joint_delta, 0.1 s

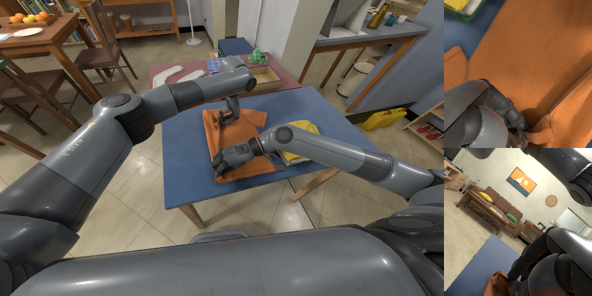R joints 20 67 -38 134 116 -45 -61, 350 -27 26, -6 49 -87, -14 86 50, 0, tips 17 43 121, 24 57 125, 6 53 124, -13 50 121. L joints 83 12 -74 60 83 -87 -40, 598 -52 29, 14 60 -78, 19 76 62, 0, tips 17 -42 121, 24 -56 124, 6 -56 123, -13 -52 121. Torso joints 535. Camera 122 -8 499, 57 -6 -82, -10 -99 0

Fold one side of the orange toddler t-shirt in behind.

R500499499499499500499500t502510496i499489496m500498499r500501500 L498502499501499501499500t502489496i499509497m500502499r500500500
